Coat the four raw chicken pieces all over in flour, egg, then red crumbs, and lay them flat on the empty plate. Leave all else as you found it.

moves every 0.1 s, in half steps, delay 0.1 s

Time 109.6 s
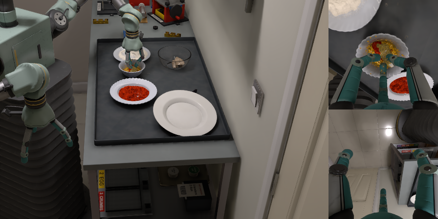C536 R411720506500600500546500589142t500418647i571541647m429541647e347680482 L470763702500600500600500507015t500516647i513492646m486492646e424681751

hold
hold
hold
hold
hold
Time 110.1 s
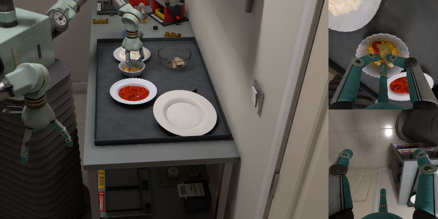C536 R411720506500600500546500589142t500418647i571541647m429541647e347680482 L470763702500600500600500507015t500516647i513492646m486492646e424681751

hold
hold
hold
hold
hold
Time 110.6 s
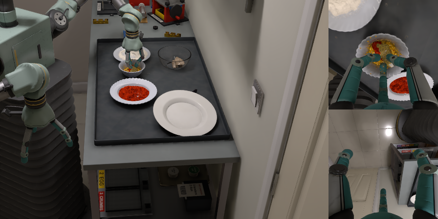C536 R411720506500600500546500589142t500418647i571541647m429541647e347680482 L470763702500600500600500507015t500516647i513492646m486492646e424681751

hold
hold
hold
hold
hold
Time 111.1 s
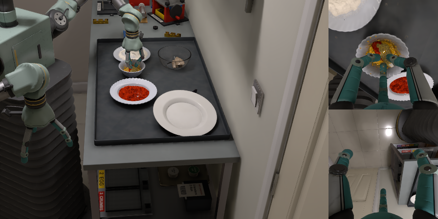C536 R411720506500600500546500589142t500418647i571541647m429541647e347680482 L470763702500600500600500507015t500516647i513492646m486492646e424681751

hold
hold
hold
hold
hold
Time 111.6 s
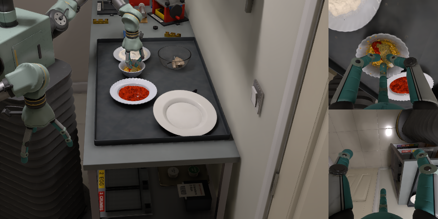C536 R411720506500600500546500589142t500418647i571541647m429541647e347680482 L470763702500600500600500507015t500516647i513492646m486492646e424681751

hold
hold
hold
hold
hold
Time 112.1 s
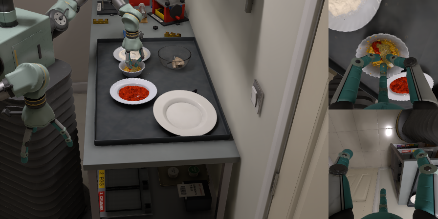C536 R411720506500600500546500589142t500418647i571541647m429541647e347680482 L470763702500600500600500507015t500516647i513492646m486492646e424681751

hold
hold
hold
hold
hold
